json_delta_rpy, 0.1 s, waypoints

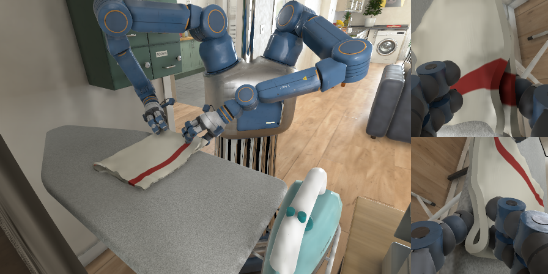R 190 -381 904, 82 29 -49, 56 -36 74, 8, tips 0 -15 116, 15 15 120, -15 15 118. L 299 -275 908, 1 -82 -57, -43 51 -74, 31, tips 0 27 116, 15 -25 118, -15 -27 118. Camera 958 -319 1254, -88 11 -46, 15 99 -4

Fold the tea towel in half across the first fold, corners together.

{"right": {"position": {"x": 0.1, "y": 0.2, "z": -0.1}, "rotation": {"roll": 0.3, "pitch": 0.8, "yaw": -0.2}, "grip": 0.00, "thumb": {"thumb_x": 0.0, "thumb_y": 5.9, "thumb_z": -1.0}, "index": {"index_x": 0.0, "index_y": -8.4, "index_z": -1.0}, "middle": {"middle_x": 0.0, "middle_y": -7.4, "middle_z": 1.2}}, "left": {"position": {"x": -1.2, "y": 1.8, "z": 0.4}, "rotation": {"roll": -0.2, "pitch": 0.6, "yaw": 0.7}, "grip": 0.18, "thumb": {"thumb_x": 0.0, "thumb_y": -5.0, "thumb_z": 0.0}, "index": {"index_x": 0.0, "index_y": 6.0, "index_z": 0.0}, "middle": {"middle_x": 0.0, "middle_y": 6.1, "middle_z": 0.0}}}
